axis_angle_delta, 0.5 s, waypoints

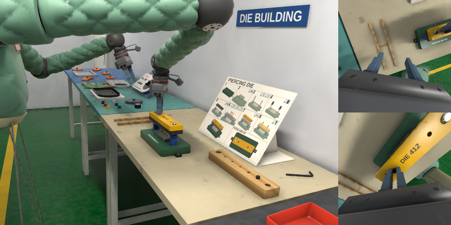R 685 37 992, -1 0 -100, -62 -78 1, 11. L 659 296 1082, 34 -22 -92, -55 -83 0, 60. Base. Camera 141 -1060 1315, 46 85 -26, 88 -46 4

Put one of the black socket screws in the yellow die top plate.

right position: 0.1 -0.1 -0.2; rotation: 0.00 -0.01 -1.00 39.9; gripper: 0.0
left position: 0.0 0.0 0.0
base: 0.0 0.0 0.0
